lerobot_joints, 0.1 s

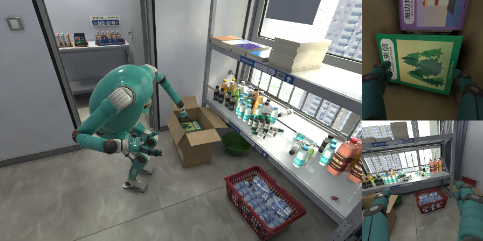R joints -14 17 54 138 120 -49 31, 331 -386 790, 91 41 -7, 40 -91 -8, 126, tips 0 -75 146, 12 74 147, -12 74 147. L joints 20 67 -31 88 37 -38 63, 346 503 337, 22 13 -97, -86 -44 -25, 126, tips 0 72 145, 12 -71 147, -12 -71 146. Torso joints 253. Base. Camera 589 -1158 1459, -14 83 -54, 98 18 2
{"right_j1.pos": -13.8, "right_j2.pos": 16.6, "right_j3.pos": 53.9, "right_j4.pos": 137.7, "right_j5.pos": 120.1, "right_j6.pos": -49.4, "right_j7.pos": 31.1, "right_grip.pos": 100, "right_thumb_x.pos": 0.0, "right_thumb_y.pos": -74.9, "right_thumb_z.pos": 145.6, "right_index_x.pos": 11.5, "right_index_y.pos": 73.7, "right_index_z.pos": 146.7, "right_middle_x.pos": -11.5, "right_middle_y.pos": 73.7, "right_middle_z.pos": 146.7, "left_j1.pos": 20.1, "left_j2.pos": 66.5, "left_j3.pos": -31.0, "left_j4.pos": 88.1, "left_j5.pos": 37.1, "left_j6.pos": -38.3, "left_j7.pos": 63.2, "left_grip.pos": 100, "left_thumb_x.pos": 0.0, "left_thumb_y.pos": 72.3, "left_thumb_z.pos": 145.1, "left_index_x.pos": 11.5, "left_index_y.pos": -71.4, "left_index_z.pos": 146.5, "left_middle_x.pos": -11.5, "left_middle_y.pos": -70.8, "left_middle_z.pos": 146.5, "t1.pos": 253.3, "forward.pos": 0.0, "left.pos": 0.0, "turn_left.pos": 0.0}

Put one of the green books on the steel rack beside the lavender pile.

{"right_j1.pos": -13.8, "right_j2.pos": 16.5, "right_j3.pos": 53.9, "right_j4.pos": 137.7, "right_j5.pos": 120.1, "right_j6.pos": -49.4, "right_j7.pos": 31.1, "right_grip.pos": 100, "right_thumb_x.pos": 0.0, "right_thumb_y.pos": -74.9, "right_thumb_z.pos": 145.6, "right_index_x.pos": 11.5, "right_index_y.pos": 73.7, "right_index_z.pos": 146.7, "right_middle_x.pos": -11.5, "right_middle_y.pos": 73.7, "right_middle_z.pos": 146.7, "left_j1.pos": 20.9, "left_j2.pos": 65.6, "left_j3.pos": -32.8, "left_j4.pos": 85.4, "left_j5.pos": 40.1, "left_j6.pos": -37.5, "left_j7.pos": 60.6, "left_grip.pos": 100, "left_thumb_x.pos": 0.0, "left_thumb_y.pos": 71.5, "left_thumb_z.pos": 146.0, "left_index_x.pos": 11.5, "left_index_y.pos": -70.9, "left_index_z.pos": 146.2, "left_middle_x.pos": -11.5, "left_middle_y.pos": -71.3, "left_middle_z.pos": 147.2, "t1.pos": 253.3, "forward.pos": 0.1, "left.pos": -0.2, "turn_left.pos": 0.0}
